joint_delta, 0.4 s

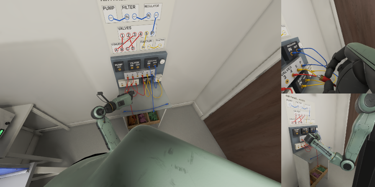R joints 33 3 121 -70 -90 112, 334 -444 1046, 22 -82 -53, -89 -40 23, 0, tips 19 42 129, 28 65 131, 8 54 75, -14 52 67. Torso joints 652. Base. Head -65 52. Camera 61 -69 1625, 26 -56 -79, -91 -42 0

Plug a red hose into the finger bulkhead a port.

R522531380588552510501t504517491i500484490m500499501r500500500 B500500500 E501500
